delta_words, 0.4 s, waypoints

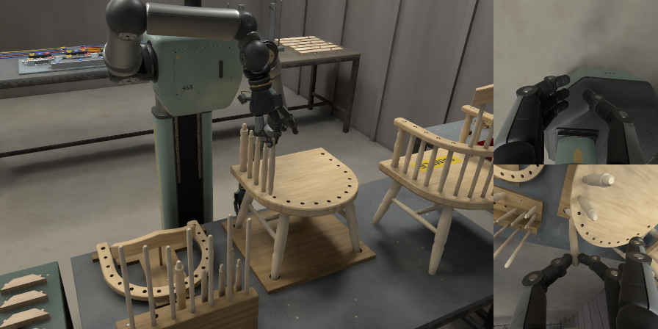R 84 510 1067, 24 96 -10, 64 -8 76, 6, tips 0 -13 145, 23 86 142, 0 10 146, -23 78 145. L 16 1244 1748, -2 100 -1, 44 0 -90, 20, tips 0 20 145, 23 -18 146, 0 -18 146, -23 -18 146. Base. Camera 1566, 1 48 88, 100 -3 0

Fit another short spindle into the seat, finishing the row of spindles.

R right 18 down 12 away 27 tipleft 1 close 6t500508497i500503498m500488495r500500500 L right 0 open 1t500500500i500499500m500499500r500499500 B500500500
